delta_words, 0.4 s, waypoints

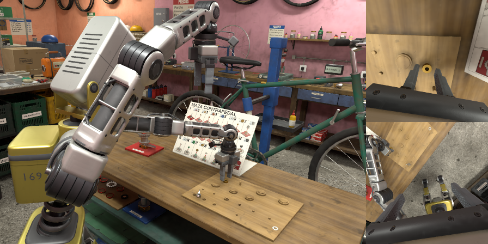R 65 164 882, 0 100 0, 21 0 -98, 110. L 212 626 1173, 0 100 0, 79 0 62, 36. Base. Camera 661, 1 31 95, 100 -3 0

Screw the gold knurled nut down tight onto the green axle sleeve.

R right 0 L down 12 tipaway 0 B500500500
